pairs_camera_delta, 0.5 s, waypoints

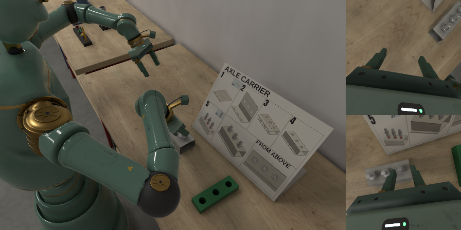R 33 50 883, 48 38 79, 53 59 -61, 40. L -95 -209 1091, 45 76 48, -44 65 -62, 86. Base. Camera 785, -2 -70 -71

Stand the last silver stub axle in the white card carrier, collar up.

R: position x=+18 y=+19 z=-95 rotation rx=-0.1 ry=+0.0 rz=+0.0 | L: position x=+0 y=+0 z=+0 | base forward=+0 left=+0 turn_left=+0.0
